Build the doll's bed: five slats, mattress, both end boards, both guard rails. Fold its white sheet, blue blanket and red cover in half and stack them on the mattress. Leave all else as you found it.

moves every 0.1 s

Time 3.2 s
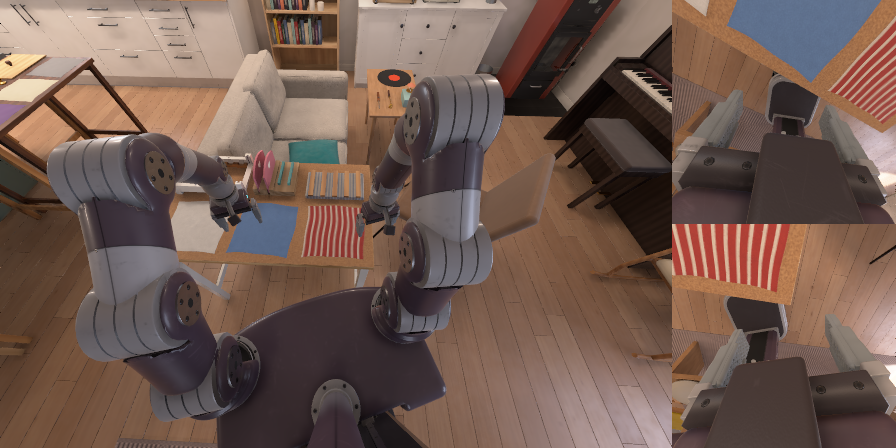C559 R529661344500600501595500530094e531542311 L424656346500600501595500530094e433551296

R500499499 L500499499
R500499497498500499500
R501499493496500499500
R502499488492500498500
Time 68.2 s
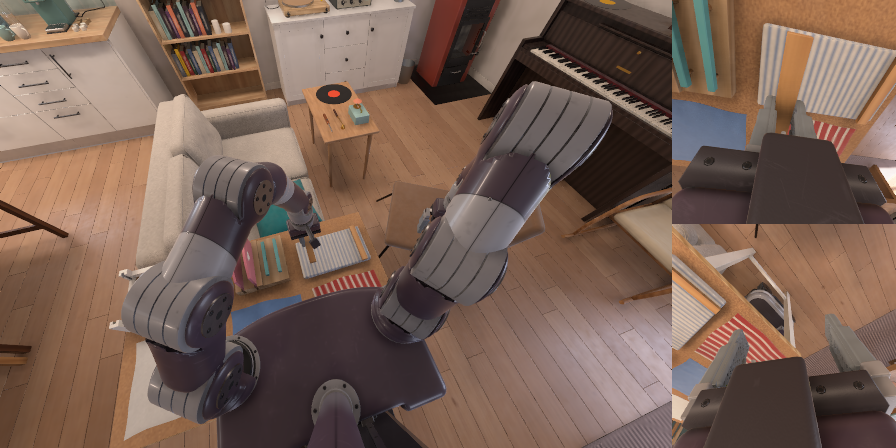C559 R575654336500600500598500480094e552541302 L470679341500600500595499530021e459564303

L453483485
L453485484
L453486485
L452489485
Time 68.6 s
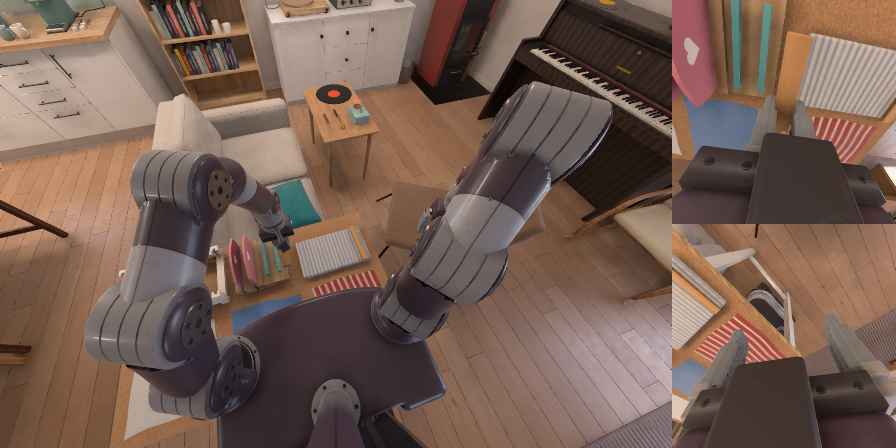C559 R575654337500600500598500480094e552541302 L450672335500600500595500530021e447556297

L452493485
L452496486500500500500
L450498486
L450499486
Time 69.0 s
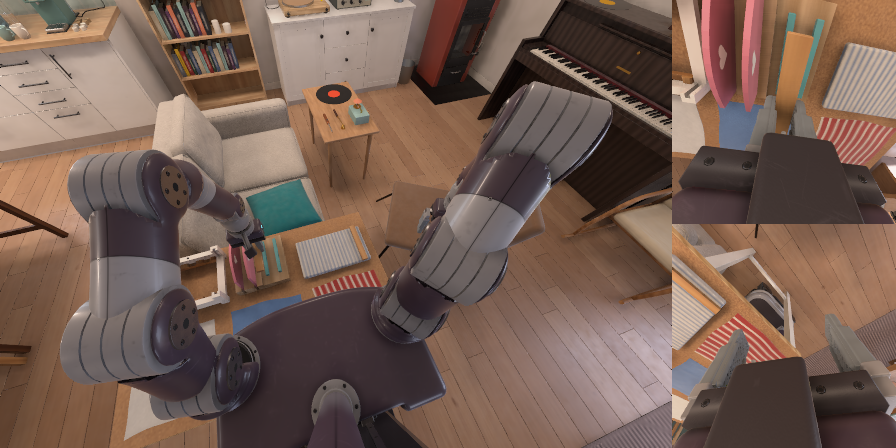C559 R575654337500600500598500480094e552541302 L430670329501600500596499530021e435554293

L450499486
L450500486
L450500486
L451499487
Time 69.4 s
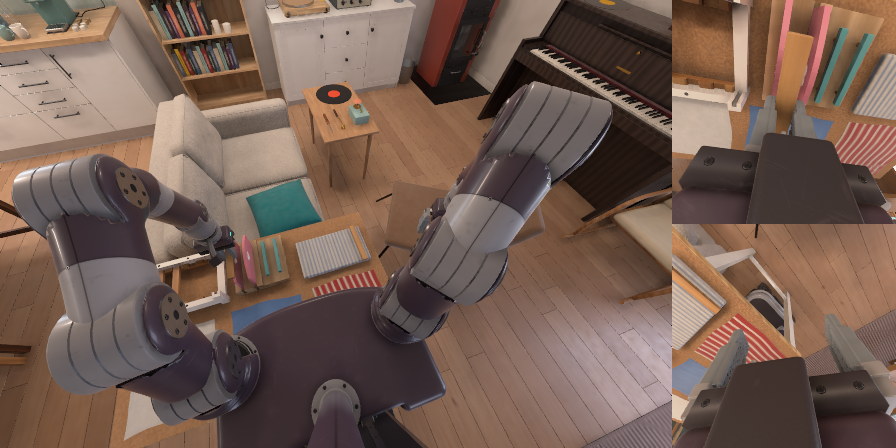C559 R575654337500600500598500480094e552541302 L409670324501600500595499530021e423554290

L451499487
L450501486
L450503486
L452508487
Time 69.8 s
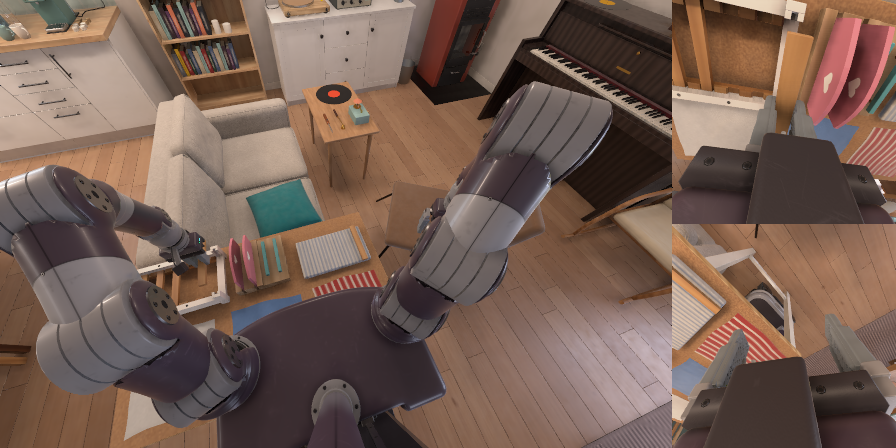C559 R575654337500600500598500480094e552541302 L389671319501600500595499530021e412556287

L455514488
L459523489
L463530490
L473536493
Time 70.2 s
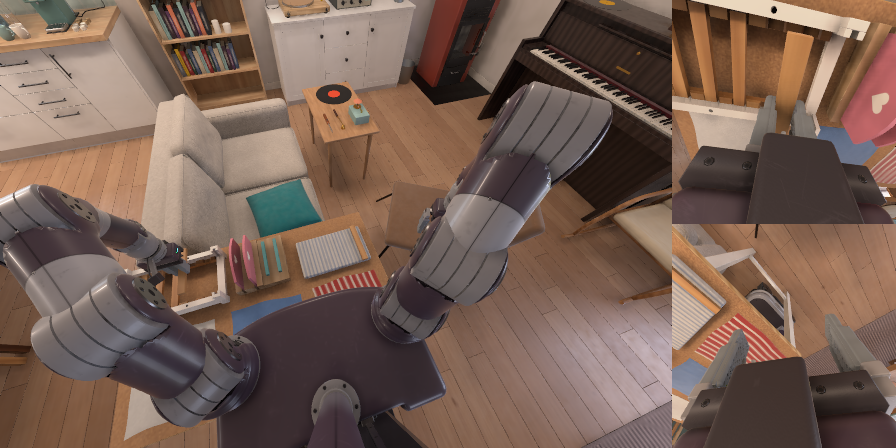C559 R575654337500600500598500480094e552541302 L371680314501600500595500530021e399565287

L483538495
L492534497
L498526498
L500514499
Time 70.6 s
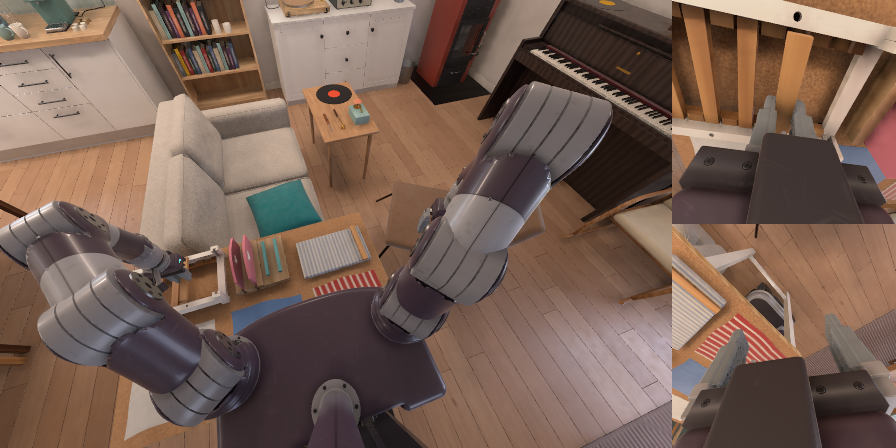C559 R576654336500600500598500480094e552541302 L367694313500600500595500530021e393577290

hold
hold
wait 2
L501500499
L501502499
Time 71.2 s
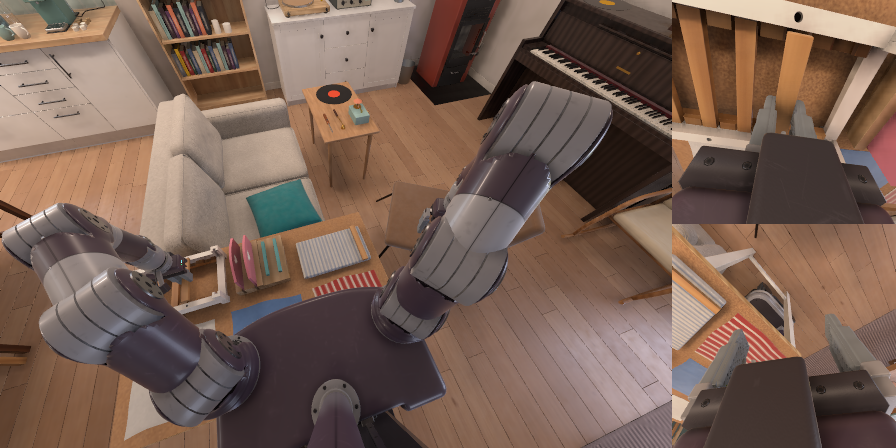C559 R575654337500600500598500480094e552541302 L366696313500600500595500530021e393578290

L501504500
L500505500
L500505500
L500504500
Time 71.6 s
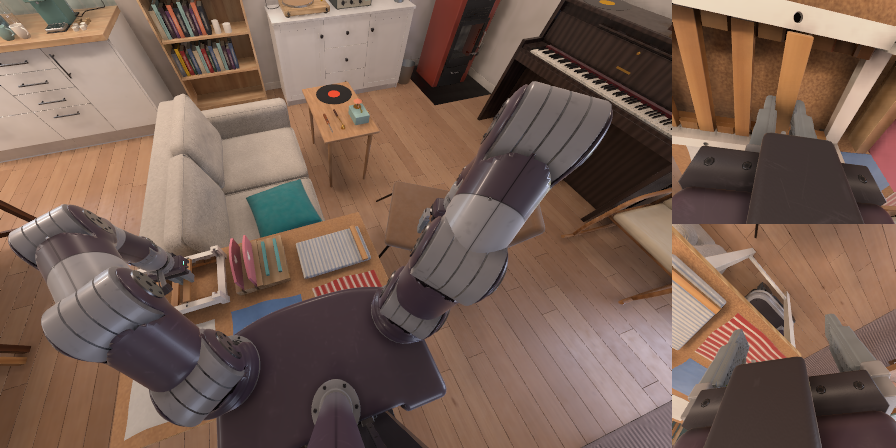C559 R575654337500600500598500480094e552541302 L367698314500600500595500530021e392580291

L501504499
L501505499
L500505499
L500505499
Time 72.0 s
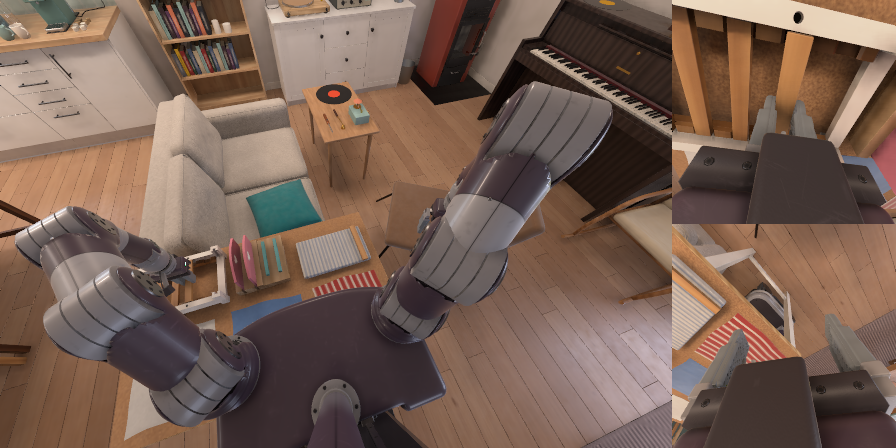C559 R575654337500600500598500480094e552541302 L367700314500600500595500530021e392582292

L500505499
L500505499
L501505499
L501505499
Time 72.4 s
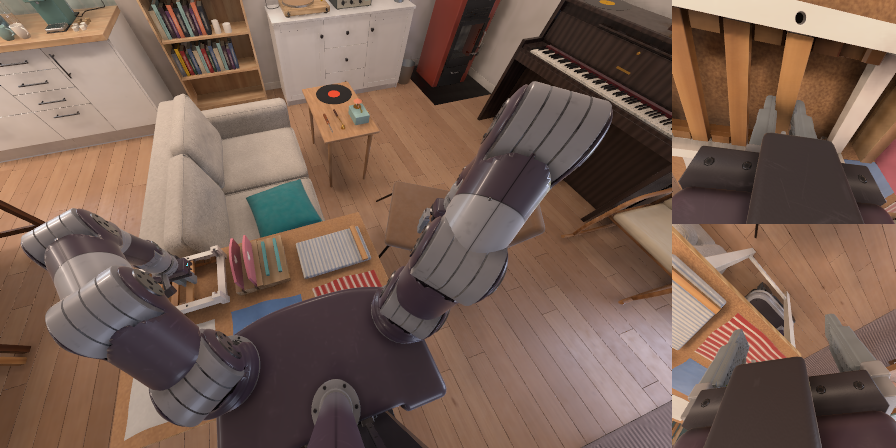C559 R575654337500600500598500480094e552541302 L367703314500600500595500530021e391584292

L500504500
L500504500
L501505499
L501505499
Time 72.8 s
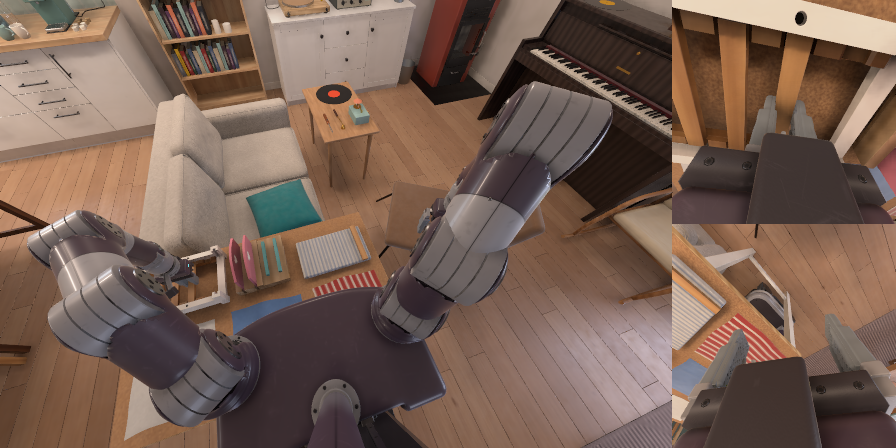C559 R575654337500600500598500480094e552541302 L367705314500600500595501530021e391586292

L500499499
hold
hold
hold
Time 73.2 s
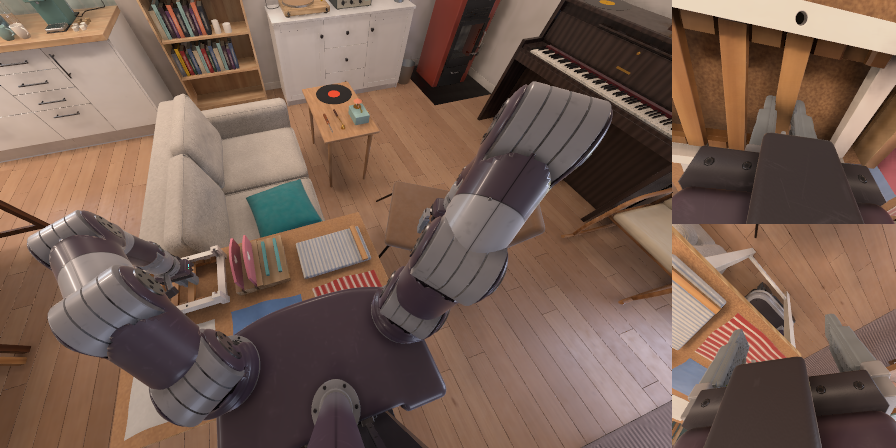C559 R575654337500600500598500480094e552541302 L367705314500600500595500530021e391586292

hold
hold
L501499499500500500515
hold
hold
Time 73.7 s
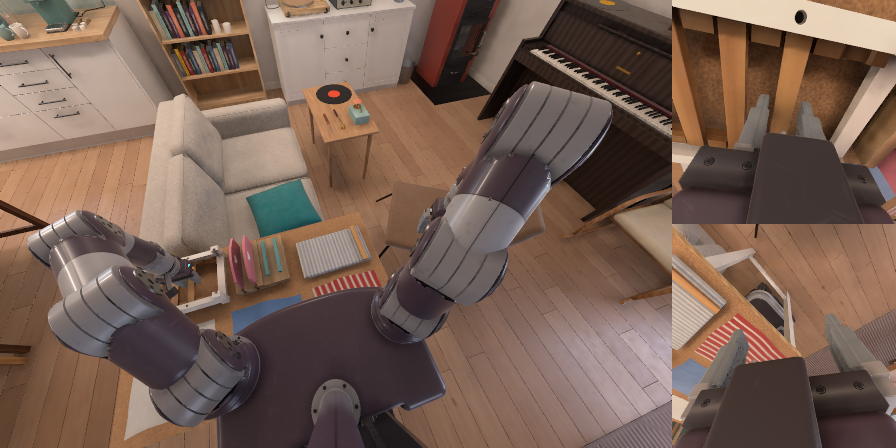C559 R575654337500600500598500480094e552541302 L367705314500600500595500530036e391586292

hold
hold
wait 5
L501489499
L501477500
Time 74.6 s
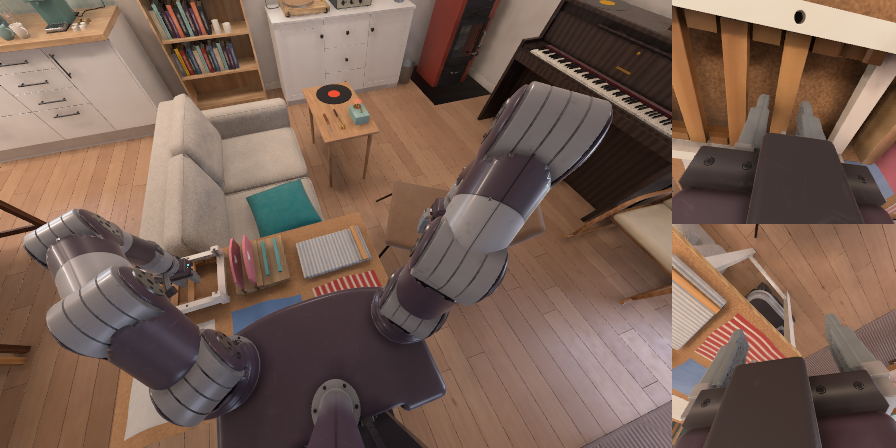C559 R576654336500600500598500480094e552541302 L367702314500600500595501530036e391584292

L502463500
L504454500
L511452501
L519456503500500499500
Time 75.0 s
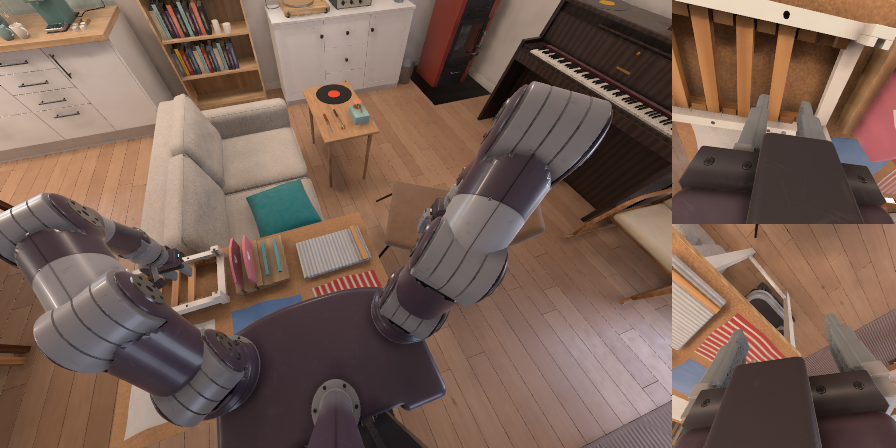C559 R575654337500600500598500480094e552541302 L370684314499600500596501530036e397570289

L526463504
L533470506
L540478508
L546486510
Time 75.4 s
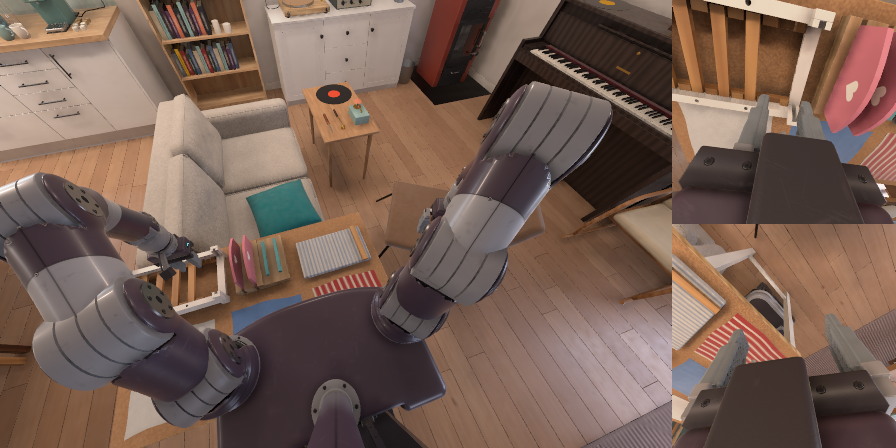C559 R575654337500600500598500480094e552541302 L382673317499600500595501530036e408558287

L549493511
L551497512
L551499512
L551500512
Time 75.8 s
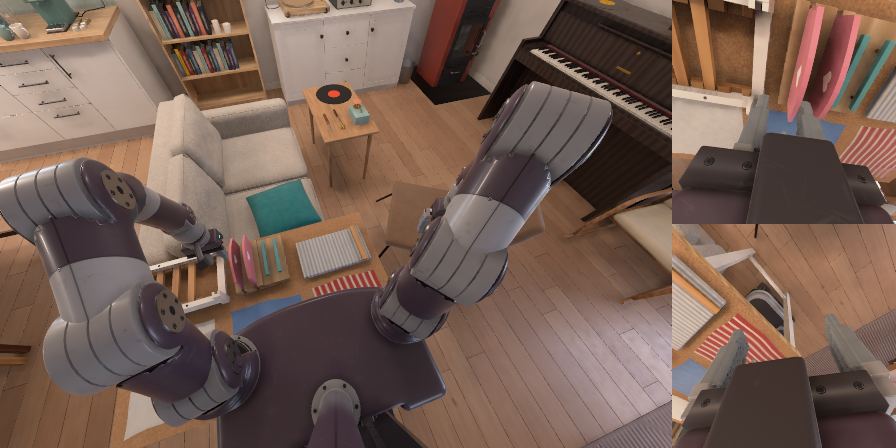C559 R575654337500600500598500480094e552541302 L406671323499600500595501530036e420555290

L550500511500500499500
L549500511
L550500512500500499500
L550500512
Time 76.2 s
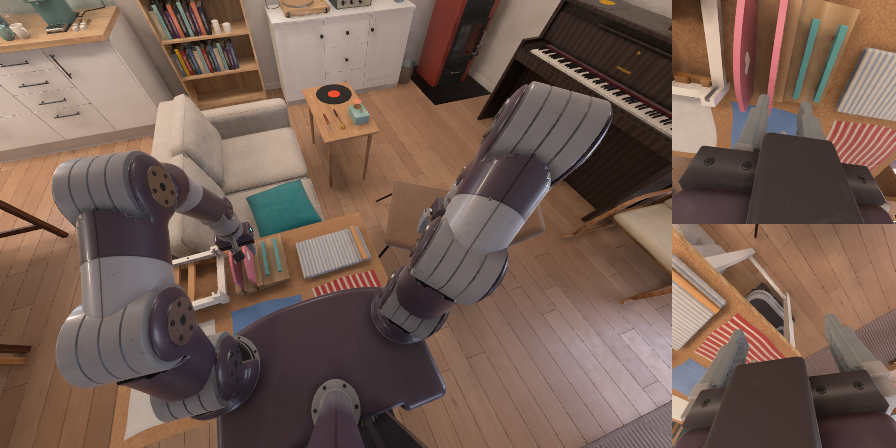C559 R575654337500600500598500480094e552541302 L425671328499600500595501530036e433554293

L549501512
L549502512
L550504512
L549505512
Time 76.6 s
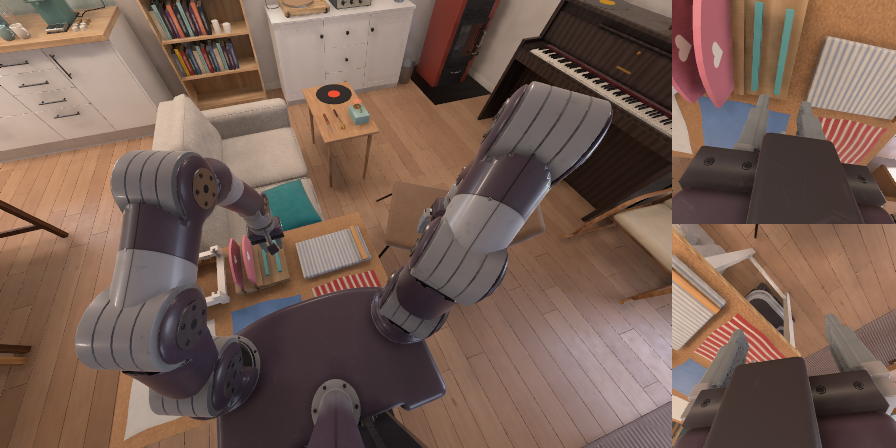C559 R575654337500600500598500480094e552541302 L448673334499600500595501530036e444556297

L549507513
L549509513
L549509513
L549509513
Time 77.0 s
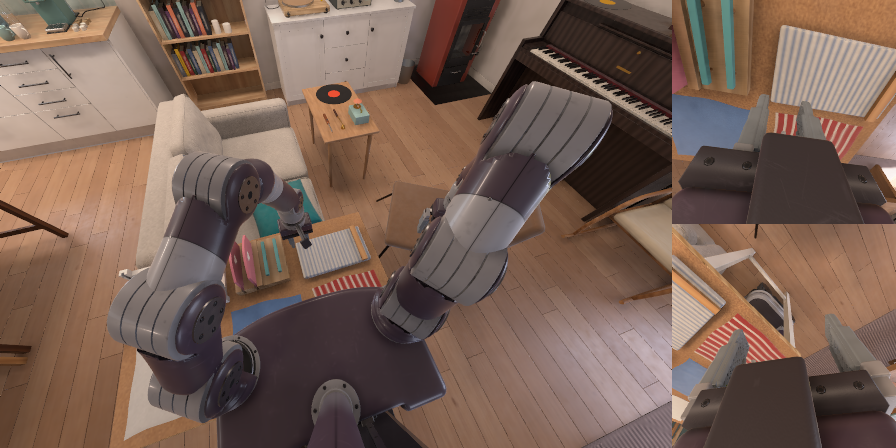C559 R575654337500600500598500480094e552541302 L469676340500600500595501530036e457561301

L549509513500500500500
L549508513
L549508513501500499500
L549509513
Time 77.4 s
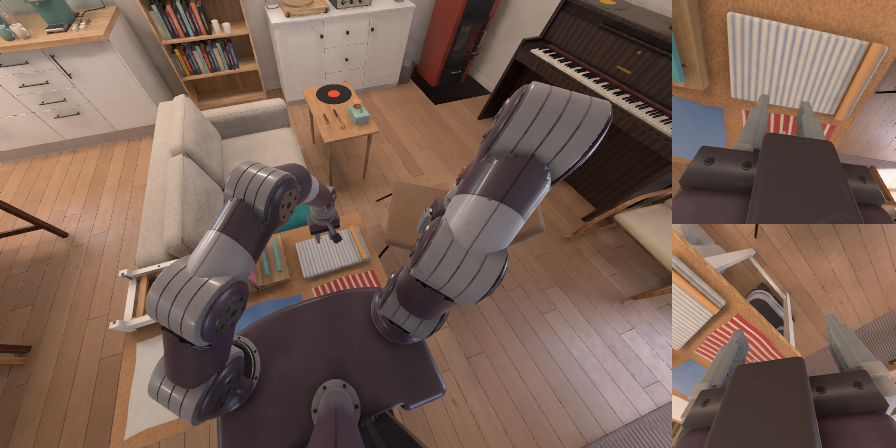C559 R575654336500600500598500480094e551541302 L490680346499600499595501530036e469569304

L549509513
L549509513
L550511513
L550514513
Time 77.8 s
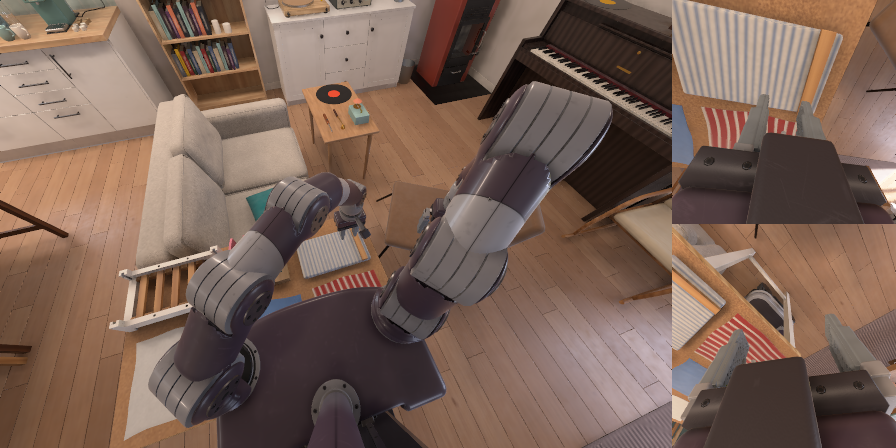C559 R575654336500600500598500480094e551541302 L508684351499600499595501530036e481581306

L539519510
L526524506
L512526502
L504524500
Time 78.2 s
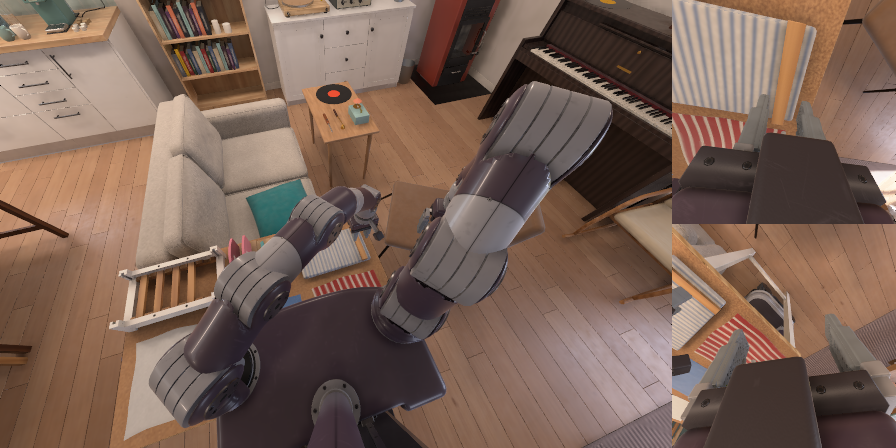C559 R575654336500600500598500480094e551541302 L520694354499600499595501530036e487595308

L500515499
hold
hold
L500499499
hold
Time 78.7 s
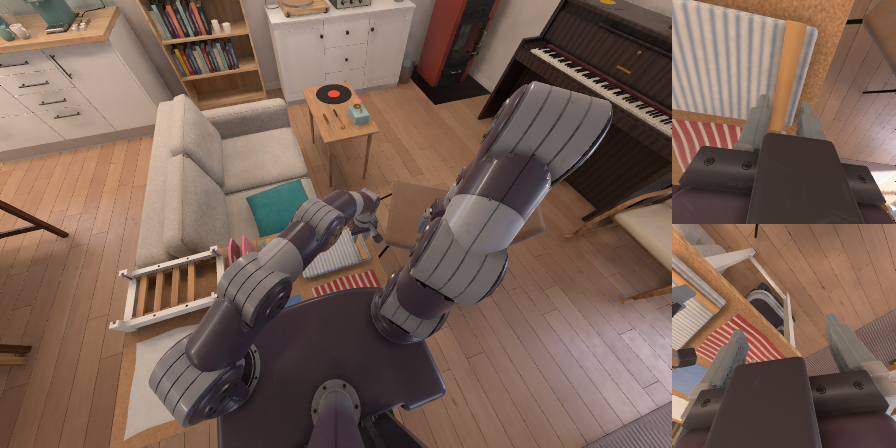C559 R575654336500600500598500480094e551541302 L520697354500600500595500530036e487598309

hold
L499503500
L498507501
L498511502
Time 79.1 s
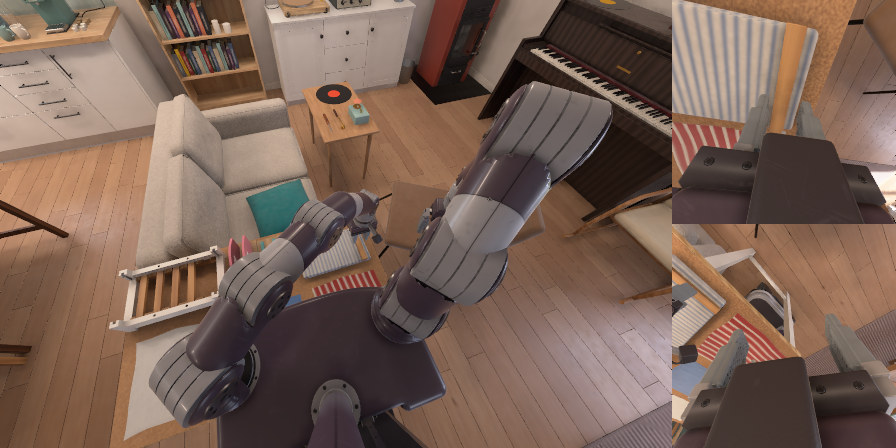C559 R575654336500600500598500480094e551541302 L520699355500600500595500530036e487600309

L498514503
L498516502
L498516501
L499514499
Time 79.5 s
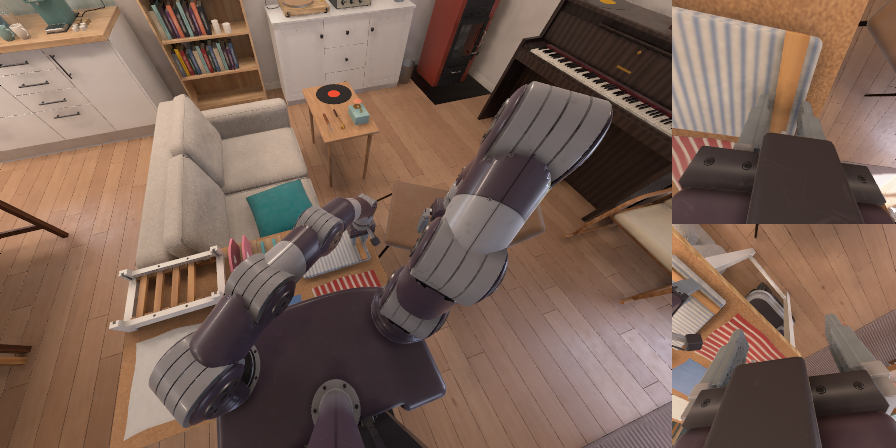C559 R575654336500600500598500480094e551541302 L520706356500600500595500530036e487607310

L499509499
L499504499
hold
hold
hold
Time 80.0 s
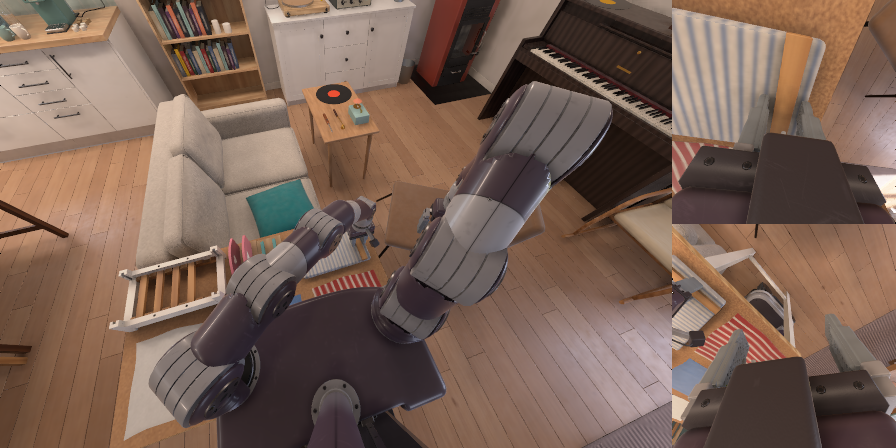C559 R575654336500600500598500480094e551541302 L519708356500600500595500530036e487610310

hold
hold
hold
hold
L499499498500500500464
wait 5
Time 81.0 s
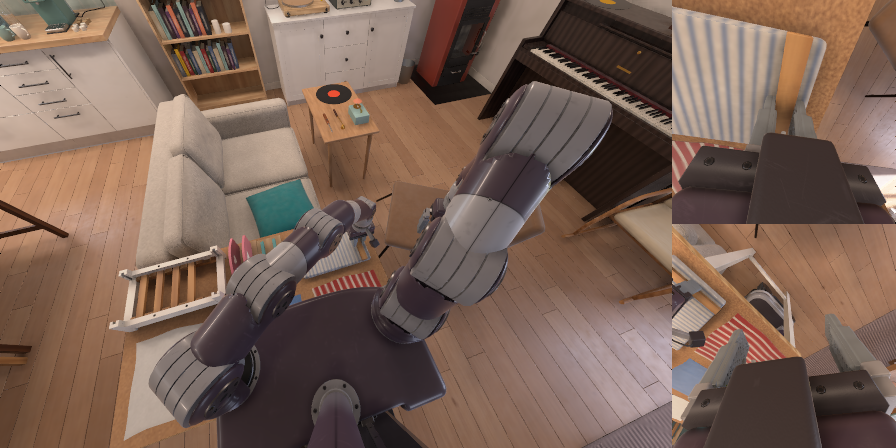C559 R575654336500600500598500480094e551541302 L519708355500600500595500530021e487609310

L499488499
L499477499
L496467498
L491463496
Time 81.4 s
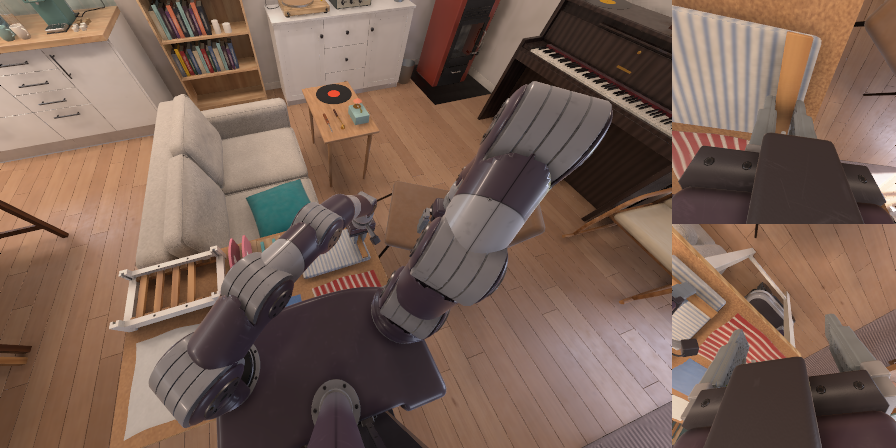C559 R575654336500600500598500480094e551541302 L519700355500600500595500530021e487601309

L480465493
L469472490
L460478487
L454482485
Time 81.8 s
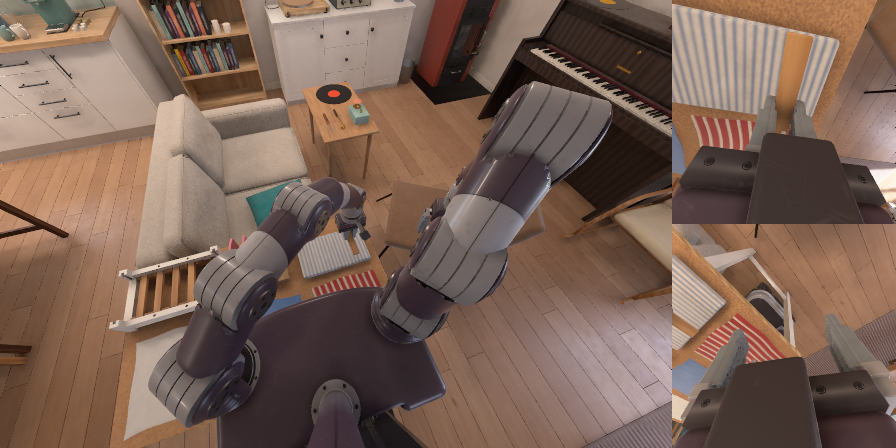C559 R575654336500600500598500480094e551541302 L507688352501600501595499530021e480584308

L452485484
L452486484
L452485484
L453485485
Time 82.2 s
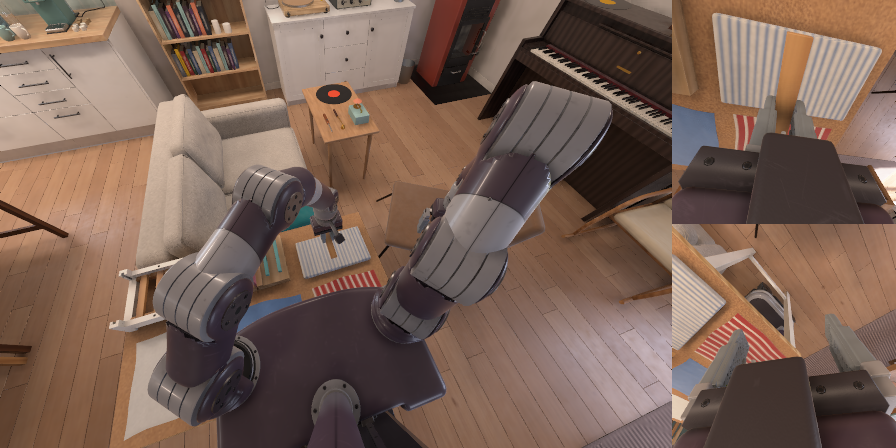C559 R575654336500600500598500480094e551541302 L487682346501600500595499530021e469571305

L453486485
L452486484
L452486484
L453486485
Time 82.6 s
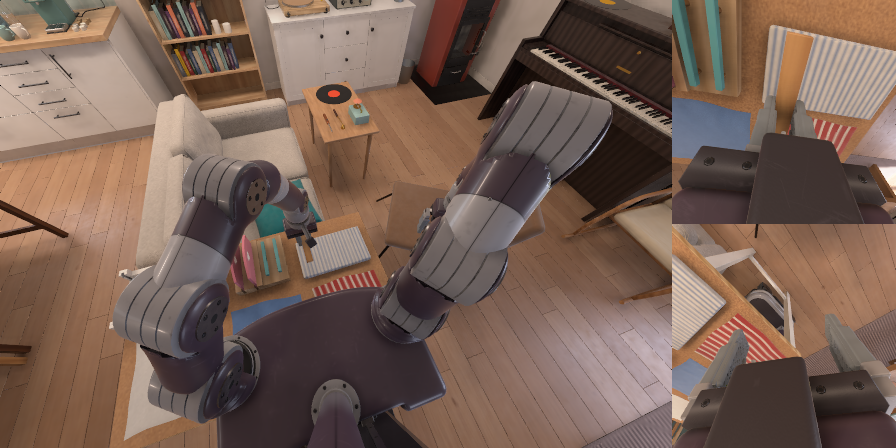C559 R575654336500600500598500480094e552541302 L468677340501600500595499530021e457562301

L452486485
L452487485
L452490485
L452493486
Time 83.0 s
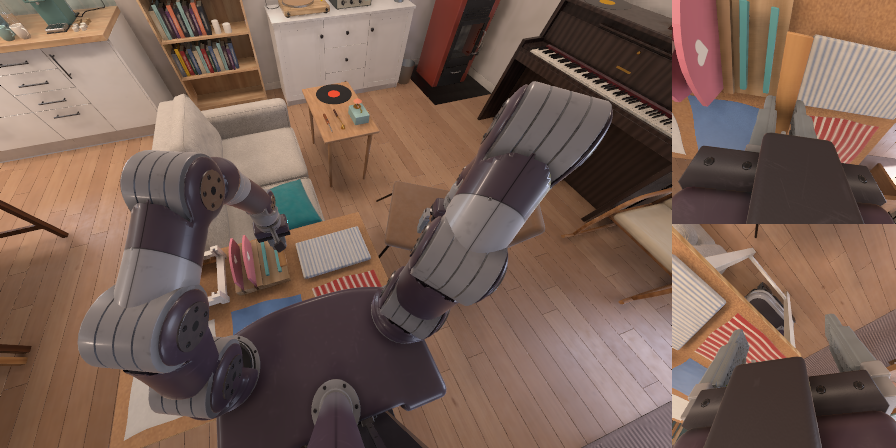C559 R575654337500600500598500480094e552541302 L448671334500600500595500530021e445556296

L451495486
L451497486500500500500
L450499486
L450499487
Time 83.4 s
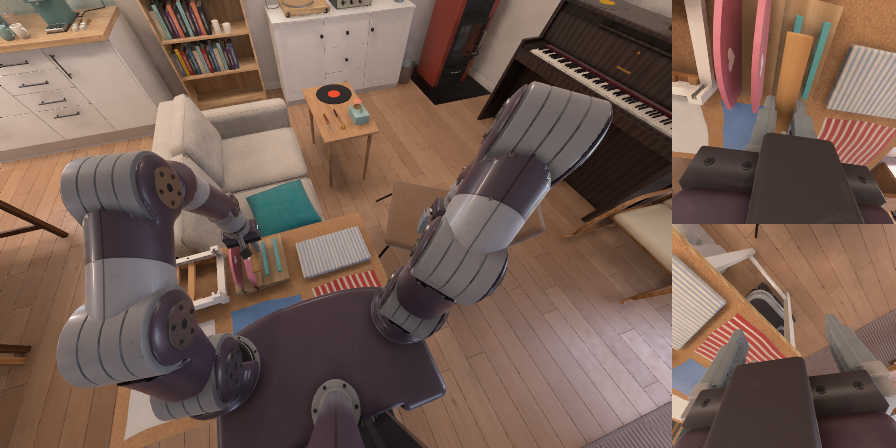C559 R575654337500600500598500480094e552541302 L430670330501600500595499530021e433554293

L450500487
L450500487
L450501487
L449502487
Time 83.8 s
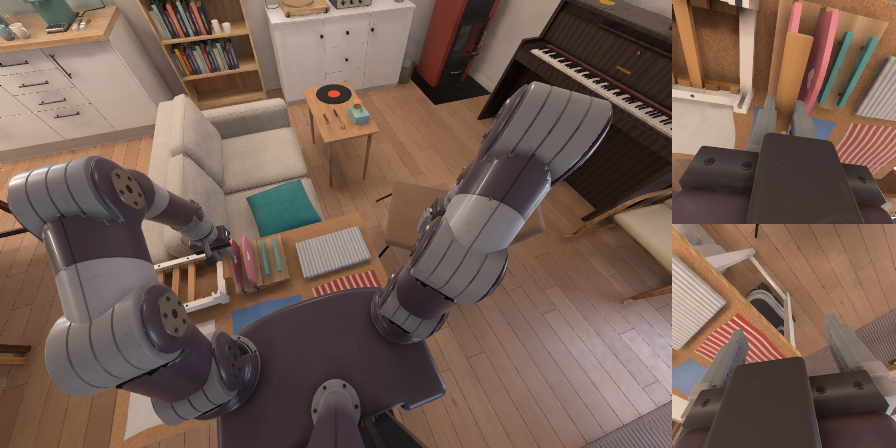C559 R575654337500600500598500480094e552541302 L406670324501600500595499530021e422554290

L452508487
L455514489
L459523490
L463530491
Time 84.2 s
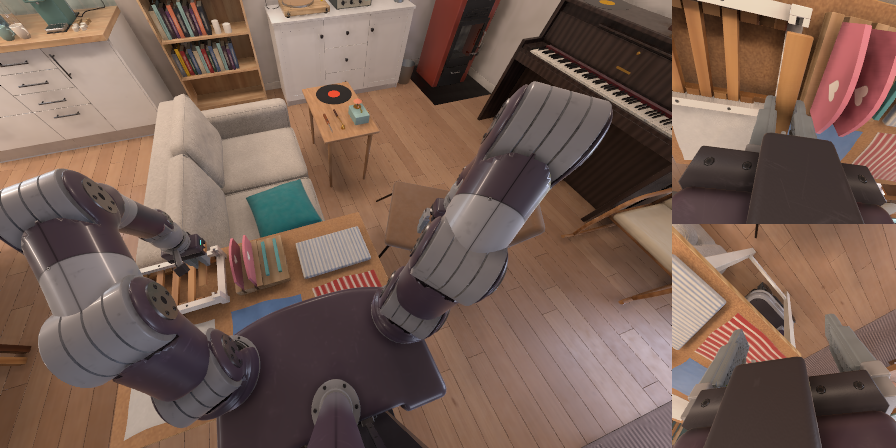C559 R575654337500600500598500480094e552541302 L387677319501600500595499530021e409561290

L472535493
L482537495
L492534497
L498527499
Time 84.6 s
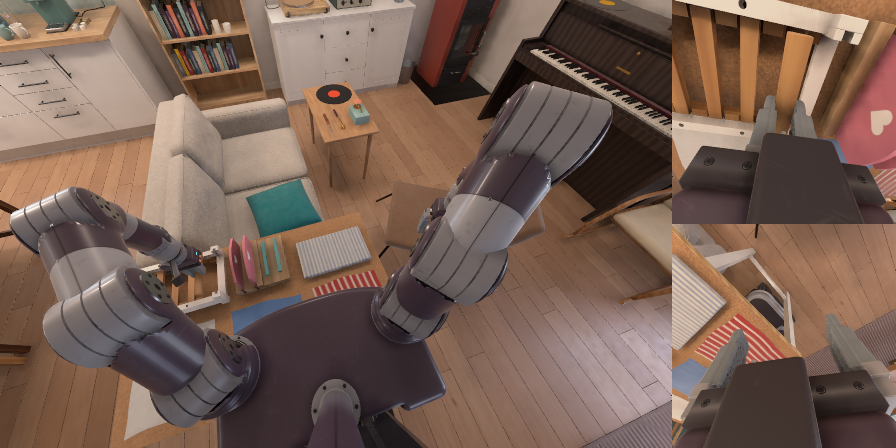C559 R575654337500600500598500480094e552541302 L379692317500600499595500530021e401573293

L500514499
L500504499
hold
hold
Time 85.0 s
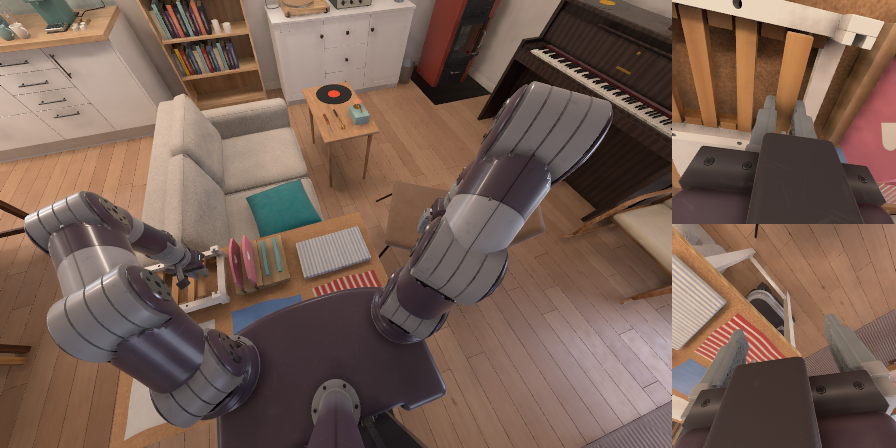C559 R575654336500600500598500480094e552541302 L379696317500600500595500530021e400576294

hold
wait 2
L501500500
hold
hold
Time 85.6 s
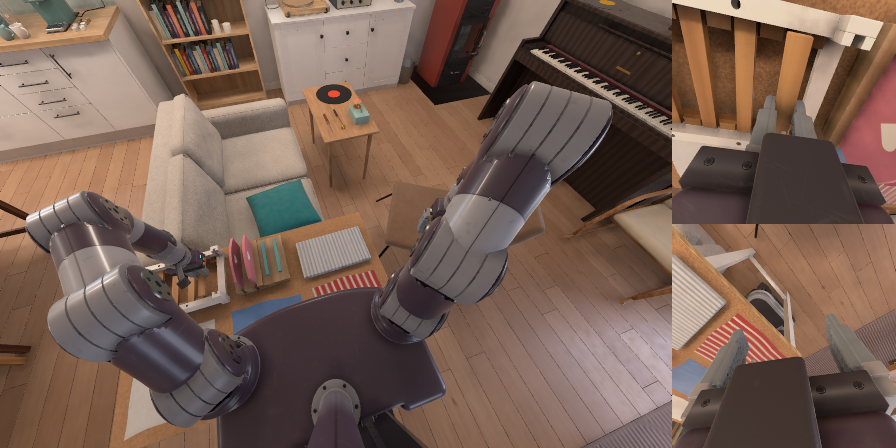C559 R575654337500600500598500480094e552541302 L379696318500600500595500530021e400576295

hold
L500500499
L501502499
L501504499
L501505499
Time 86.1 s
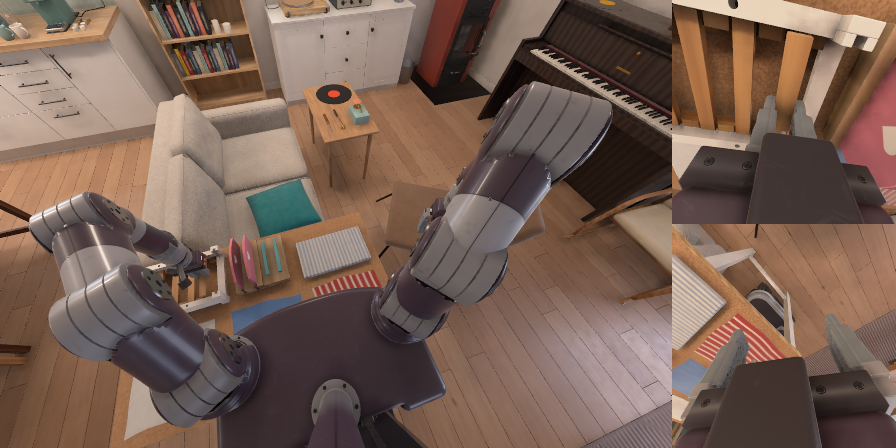C559 R575654337500600500598500480094e552541302 L379697318500600500595500530021e400577295

L501505499
L500505499
L500505499
L500505499
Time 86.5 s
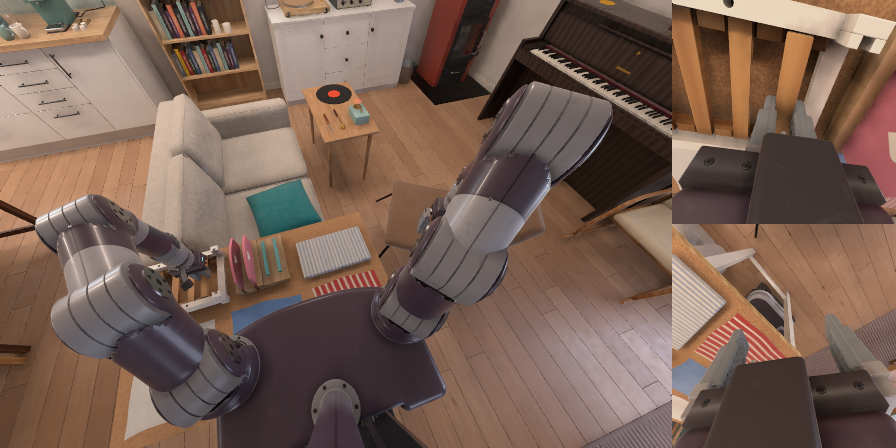C559 R575654336500600500598500480094e552541302 L379700318500600500595500530021e399579296

L500505499
L500505499
L500504499
L500504499
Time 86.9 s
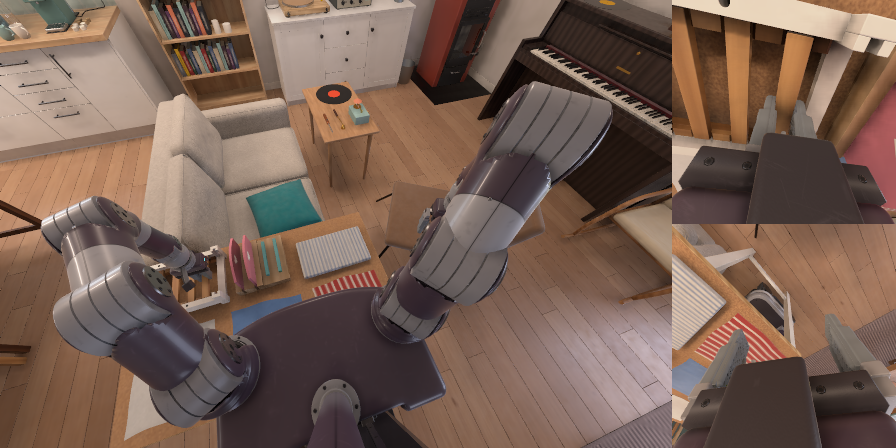C559 R575654336500600500598500480094e552541302 L379702318500600500595500530021e399581296

L501505499
L501505499
L500505499
L500505499
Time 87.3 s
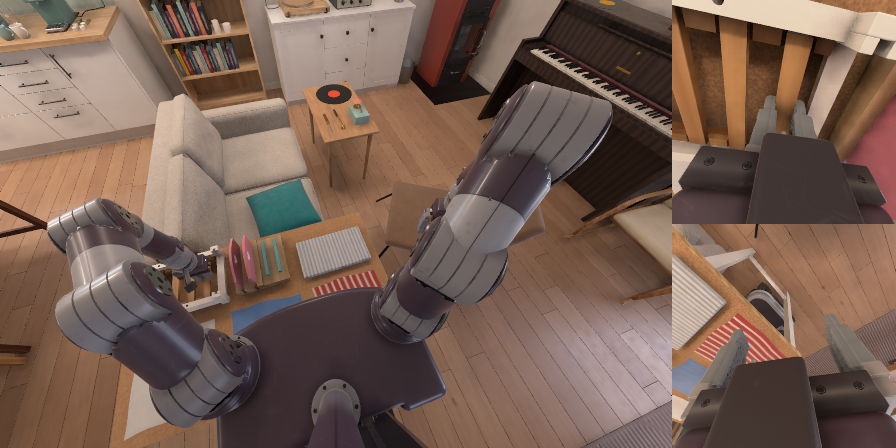C559 R575654336500600500598500480094e552541302 L379705318500600500595500530021e398583297

L500505500
L500504500
L500499499
hold
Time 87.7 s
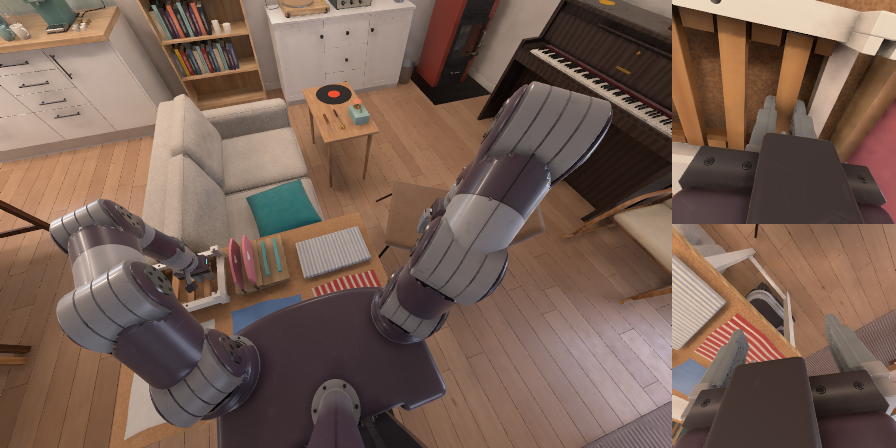C559 R575654337500600500598500480094e552541303 L379705318500600500595500530021e398584297

hold
hold
hold
hold
L500499500500500500513
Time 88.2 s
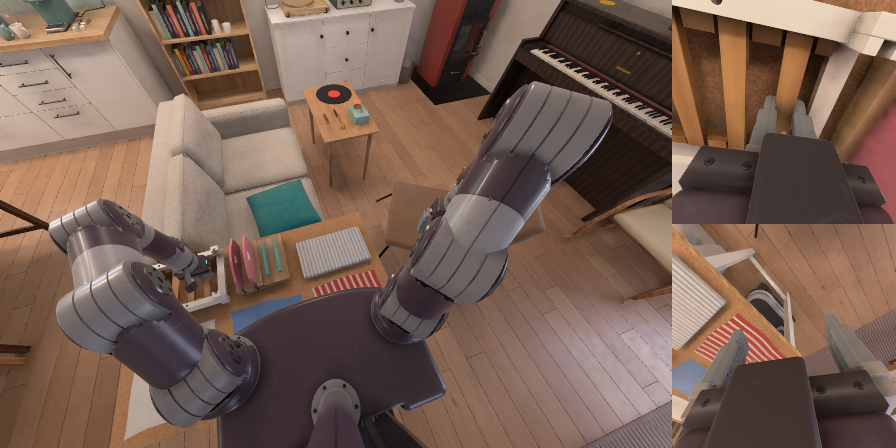C559 R575654336500600500598500480094e552541302 L379705318500600500595500530021e398584297

hold
hold
hold
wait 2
R497501501500502500500 L501489499
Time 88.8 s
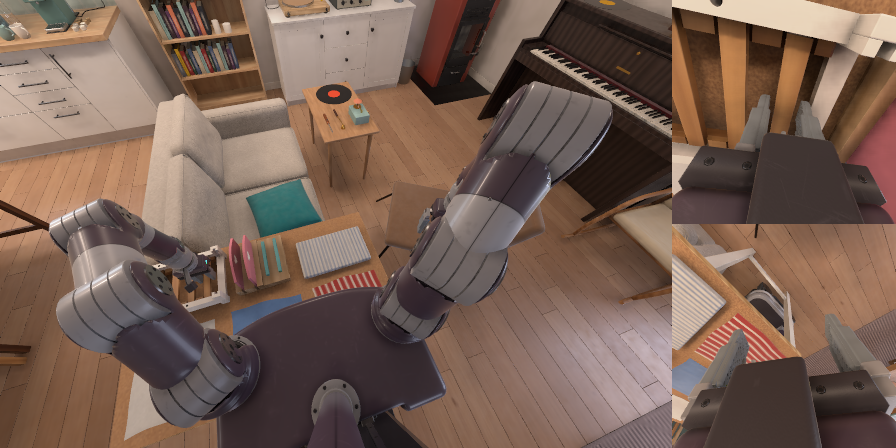C559 R575654336500600500598500480094e552541302 L379705318500600500595500530034e398584297

R493503503500505500497 L501477499
R489506505500508500500 L501464499
R485507507500510500500 L502457499500501500504
R484507507500511500497 L507456501500503500500
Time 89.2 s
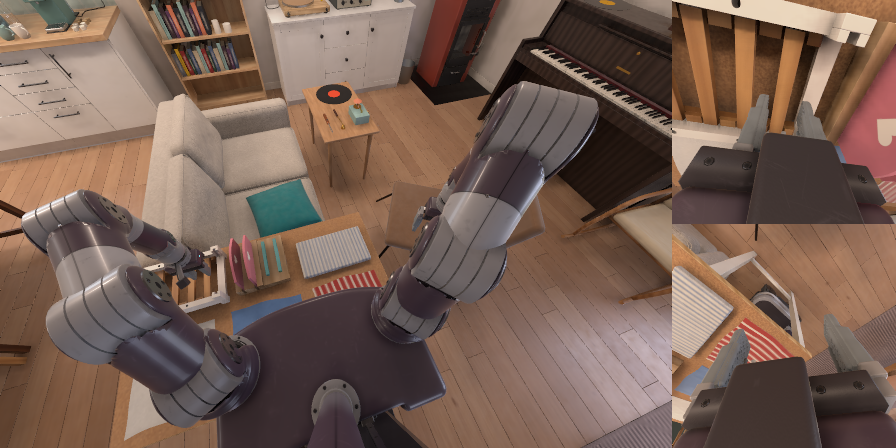C559 R571657339500600500595500470091e551542305 L380692318499600500596501529038e401572293

R484508507501511500495 L513459503500507499504
R484508508501511500500 L520465504499512499500
R483508508500511501500 L527470505499517499504
R484508508500511501500 L530476506500519499500
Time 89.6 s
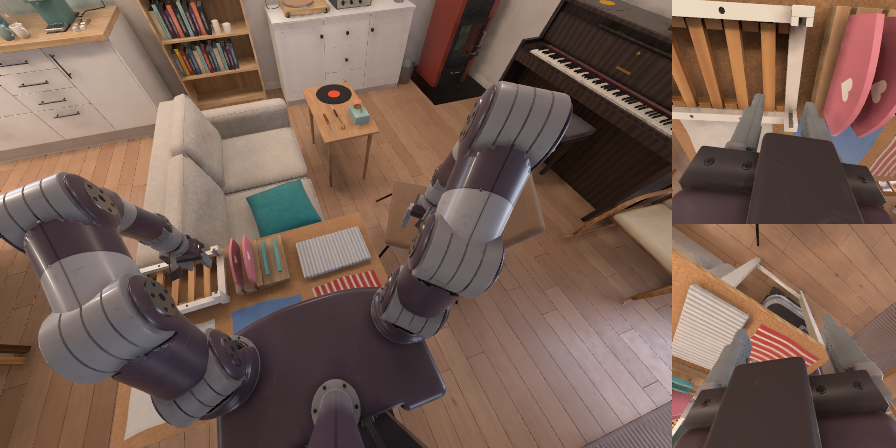C559 R564660343500600500589500454086e549544309 L388677320499600500599501513046e410560290

R484508507501511500495 L531482506500519499504
R484507507501511500500 L532488506500518499500
R484507508501511500500 L533492506500518499504
R484507508500511500500 L533495506500519499500
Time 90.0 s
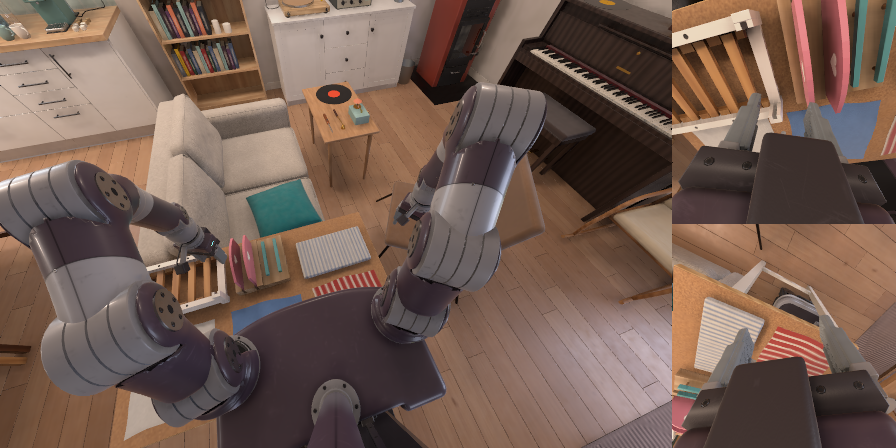C559 R557664347501600500580500440081e546546314 L401671323500600500599500486054e419555290

R483508507500511501496 L533498506500519499504
R483508507500511501500 L533500506500519499500
R483508508501511500500 L532500506500519499503
R483508509501511500500 L531499506500519499500
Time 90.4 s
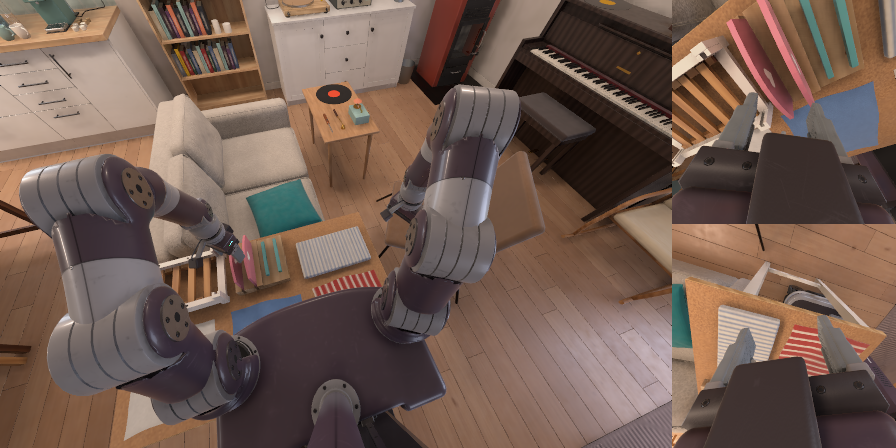C559 R549668350500600500569500428077e542549318 L415671325500600500592500460061e427554291

R483510508500510500495 L531499506500519499504
R484511508500510500500 L532500506500519499500
R484511507501511501500 L532501506500519499504
R485512506501511501500 L533502506500519499500
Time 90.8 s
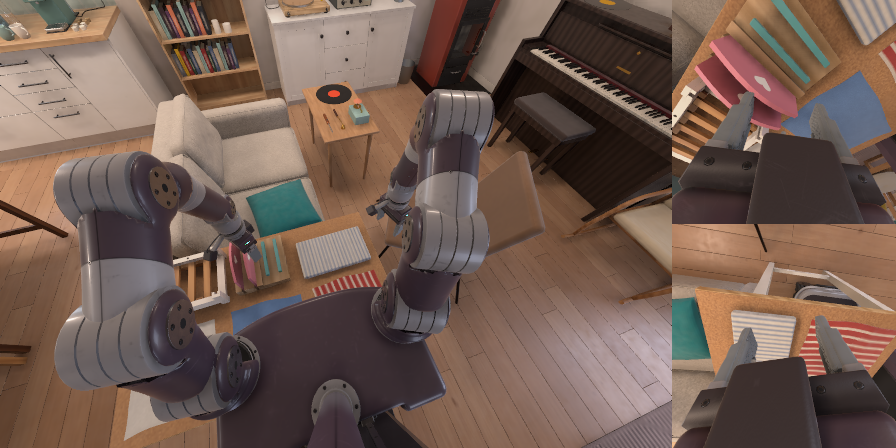C559 R542673354500600500556500417072e538553323 L428671328500600499577500436069e435554293

R487513505501511500500 L533504507501519499500
R488515505500511500500 L532507507501519499500
R488516505500511500500 L532511507500519500500
R488519505501511500500 L531516507500518500500
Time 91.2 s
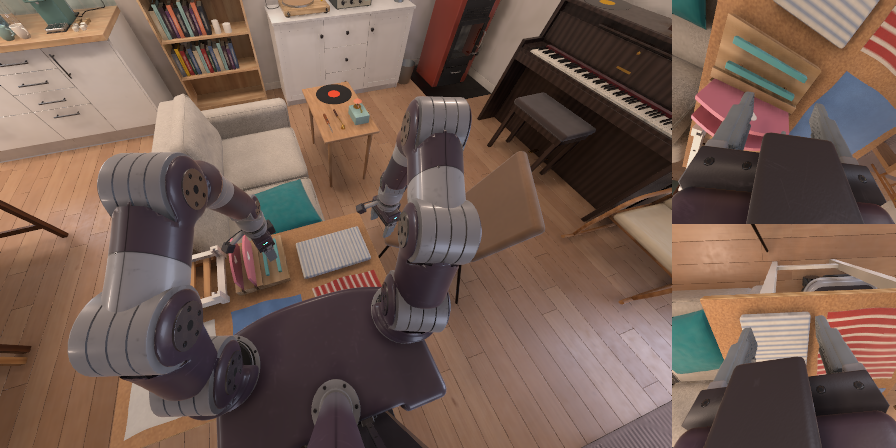C559 R537679357500600499542499409072e535558329 L442674332499600500557500418069e443556296

R489521504501510500500 L530519507500518499503
R492522503501508500500 L528524506500519499500
R494523501500506501500 L525529505501518499500
R496524501 L517535504501511499500
